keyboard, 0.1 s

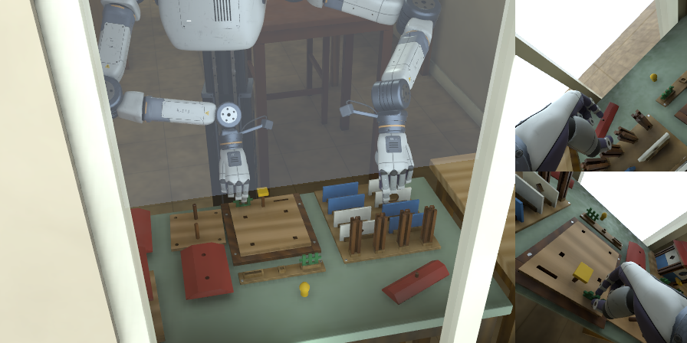R -83 1021 1336, -2 100 5, 16 6 -99, 0, tips 17 36 125, 18 56 124, 6 43 71, -10 40 63, -21 39 58. L 258 881 1157, 0 100 0, 2 0 100, 22, tips 15 -22 124, 15 -74 125, 6 -44 75, -10 -40 66, -21 -39 59. Base. Camera 1066, -2 57 82, 100 4 0

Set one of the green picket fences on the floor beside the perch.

R> r2 z12 thumb -1 -2 -1 index -1 3 0 middle 0 0 2 ring 0 0 2 L> a20 f9 s5 q1 x3 thumb 0 1 0
